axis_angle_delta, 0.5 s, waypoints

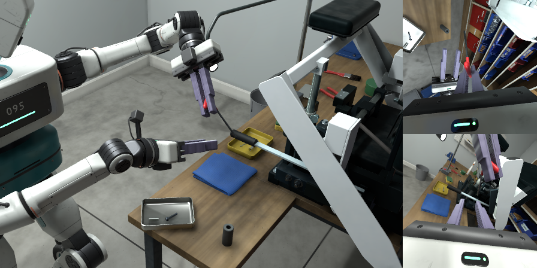R 548 267 984, 28 92 -27, 89 -14 43, 35. L 543 273 1083, 67 -50 -55, 73 34 59, 10. Camera 1056 -463 1632, -48 67 -57, 80 60 4

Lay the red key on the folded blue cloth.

right position: 1.3 1.2 3.4; rotation: 0.70 -0.68 0.21 8.7
left position: 0.0 0.0 0.0; gripper: 0.0
